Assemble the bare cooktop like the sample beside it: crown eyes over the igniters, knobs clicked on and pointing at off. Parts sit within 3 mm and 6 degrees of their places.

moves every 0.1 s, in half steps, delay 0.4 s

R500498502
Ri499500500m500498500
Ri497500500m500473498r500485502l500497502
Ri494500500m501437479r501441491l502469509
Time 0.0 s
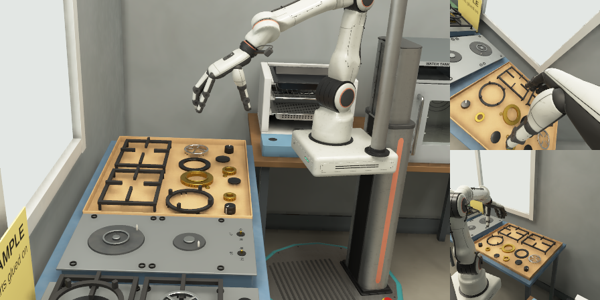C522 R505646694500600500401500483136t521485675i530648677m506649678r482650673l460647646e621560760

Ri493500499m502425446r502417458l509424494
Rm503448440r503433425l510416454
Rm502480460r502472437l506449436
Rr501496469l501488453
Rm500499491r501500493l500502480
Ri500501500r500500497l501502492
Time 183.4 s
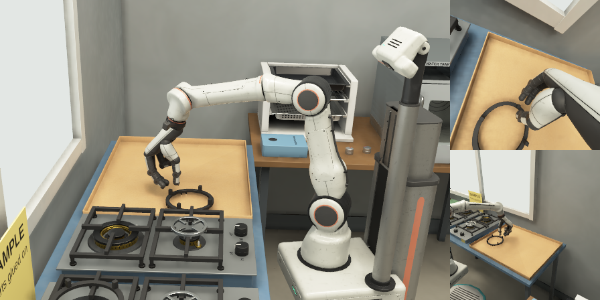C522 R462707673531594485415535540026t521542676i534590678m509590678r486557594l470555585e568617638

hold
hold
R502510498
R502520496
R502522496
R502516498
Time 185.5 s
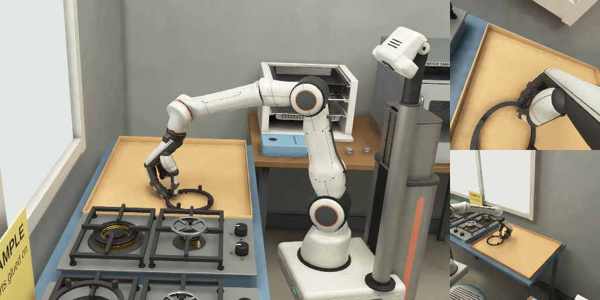C522 R462716672531594485415534541010t521548677i534580678m509580678r486557594l470555585e567618638

Rr500500496l501501496
R502494500t503529489i497486495m499486494r500500496l501501496
R502490500m499487494r500501496
R502484500r500501496l500501497
R500478500r500501496l500501497
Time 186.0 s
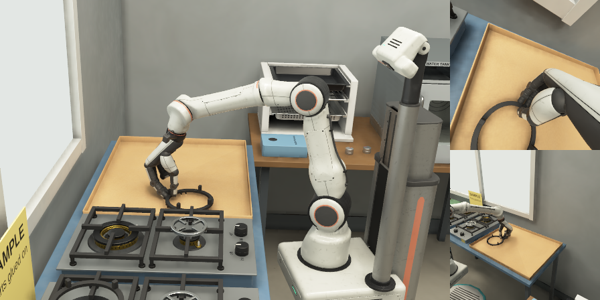C522 R462716672531594485415534541006t521552676i533579678m509579677r486557589l470556581e567618638

R500476500
R500472500i498485494r499501497l500501497
R500472500
R502476500r499502498l500501498
R502480500
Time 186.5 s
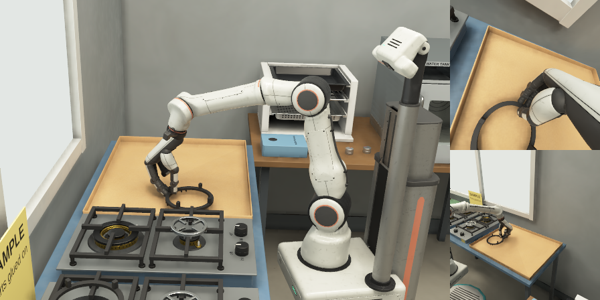C522 R462713672530594485415534541006t521552676i533579678m508579677r486558583l470557575e568617638

R502482500
R502488500498500496500r500502499l500501500
hold
R500498500
hold
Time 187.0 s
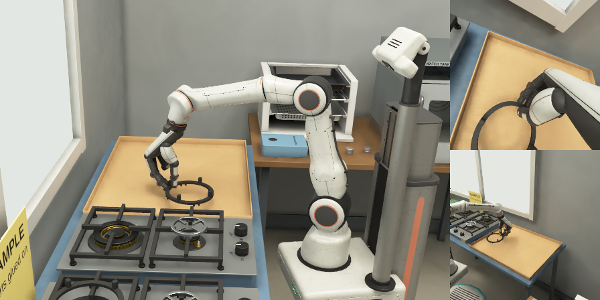C522 R462707672530594485415533541006t521552676i534578678m508579677r486560580l469559572e569617637

hold
hold
R504496498
hold
hold
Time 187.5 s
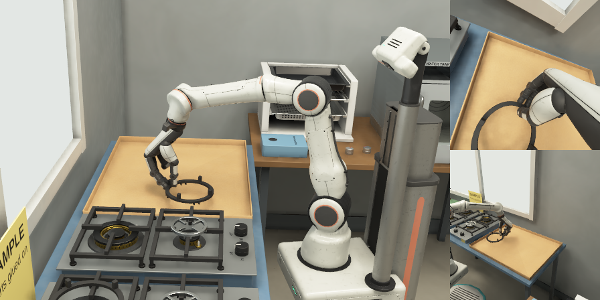C522 R462707672531594485415534541006t521551676i534578678m508579677r486561580l468560572e568617638

hold
R502484500
R502468498
R500450496
R495440490
R486440477500502498500
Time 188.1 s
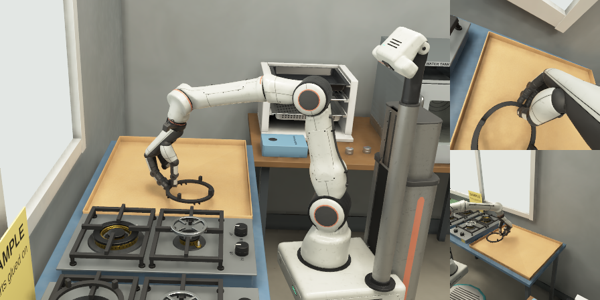C522 R463707672531594485415534541006t521551676i534578678m508579677r486561580l468560572e568617637

R479446461500506498500
R468456440498508496500
R459466427498510496500
R455476421498510496500
R452482417498510498500
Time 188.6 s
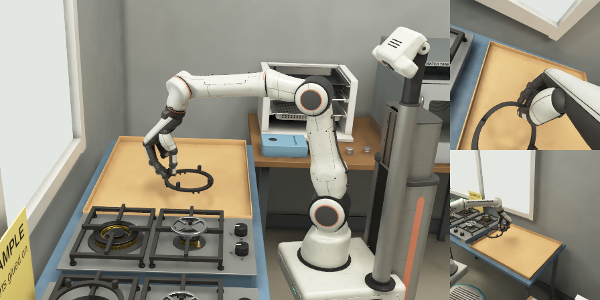C522 R461694669530594485416534542006t521551676i534578678m508579677r486561580l468560572e569617636

R452488417498512498500
R454492417498512498500
R454492417498512498500
R454492417496512498500
R454494417496510498500
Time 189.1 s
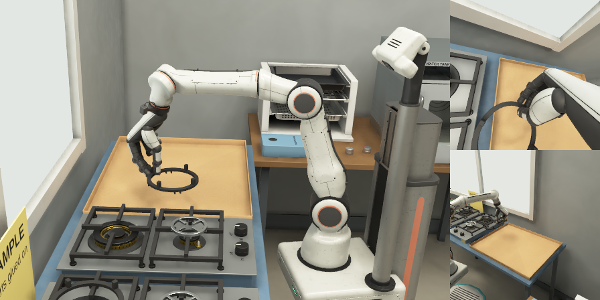C522 R449686650530594482420535549006t521551676i534578678m508579677r486561580l468560572e562619634

R454498419496510498500
R454498417496512498500
R454500419498512498500
R459502425498510498500
R461504430496510498500
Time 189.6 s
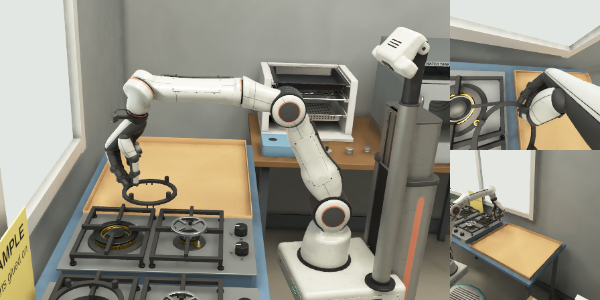C522 R436685627528594479426535558006t521551676i534578678m508579677r486561580l468560572e548624628

R468508446496508498500
R477512459496506500500
R488514477
R497514490
R500508500498500498500
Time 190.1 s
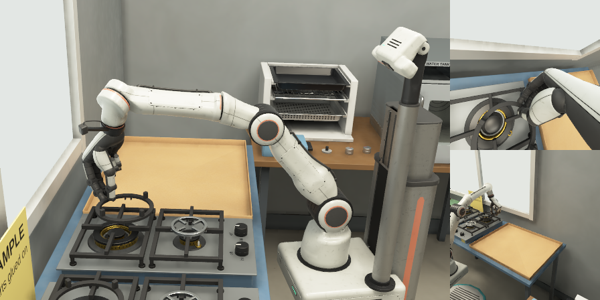C522 R423686605526593475433536566006t521551676i534578678m508579677r486561580l468560572e532636620

hold
hold
hold
hold
hold
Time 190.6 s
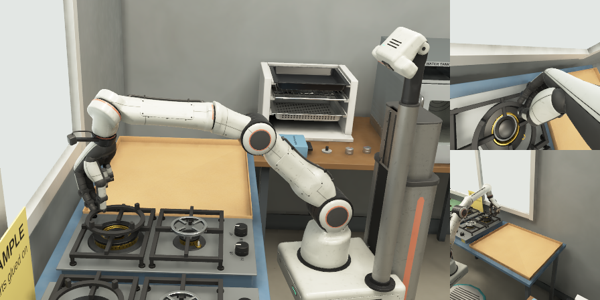C522 R419691598525593474435536567006t521551676i534578678m508579677r486561580l468560572e528640617

hold
R504496504
hold
hold
hold
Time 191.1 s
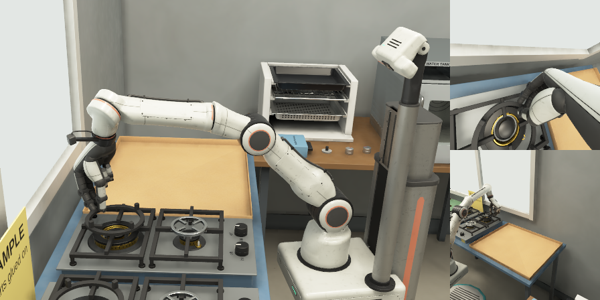C522 R419690598525593474435536567006t521551676i534578678m508579677r486561580l468560572e527640617

R502498502
R504502504498502498500
R504506504
R504506502
R502504500
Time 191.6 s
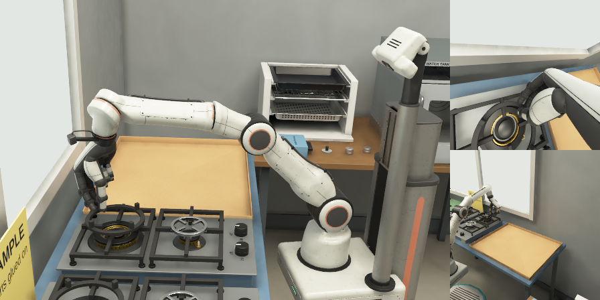C522 R419690599525593474435536567006t521551676i534578678m508579677r486561580l468560572e528640617

R500502500500498500500
R500502500
R502500500498498498500i496485494m500488495
R504498504498502498500
R506498506498506498500
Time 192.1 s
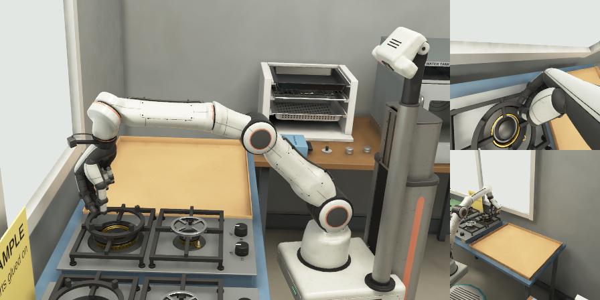C522 R419693599525593474436536568006t521551676i534578678m508579677r486561580l468560572e528640617

R506498506498506498500
R504498504498504498500
hold
R502498500498496500500
R500498498
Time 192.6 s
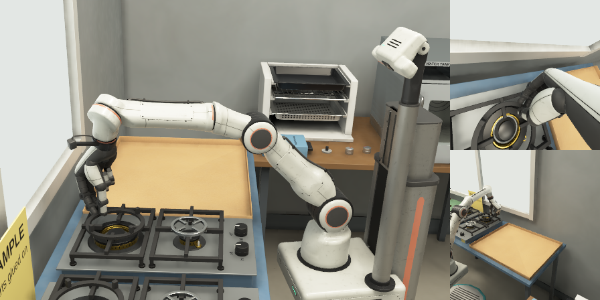C522 R419694599525593474437536569006t521551676i533578678m510579678r486561580l468560572e528639617

R500498500
R502500502
hold
hold
hold
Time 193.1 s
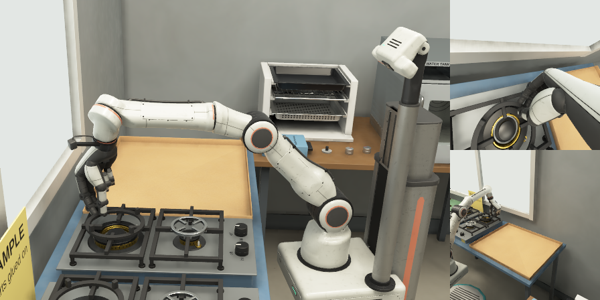C522 R419694599524593474436536568006t521551676i533578678m510579678r486561580l468560572e529639617

R502500502500500500500t501515495i499492497m499494497
Rt500501500i500499500m500499500
Rt500499500i500501500m500501500
Rt500499500i499502500m500502500
Rt500500499i500503500m500503500
Rt500499499i500503500m500503500
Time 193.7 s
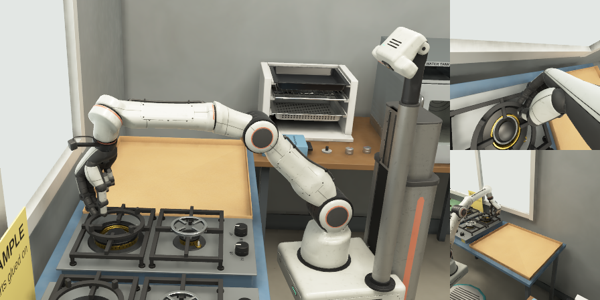C522 R419694599524594474436535568007t521550677i534578678m509579678r486561580l468560572e529639617

Rt500494499i500507500m500508500r500497504l501497503
Rt500494500i500507500r500496505l500498504
Rt500497500r500498509l501497508
Rt500501500r500500506l501499505
R502488500r500500503
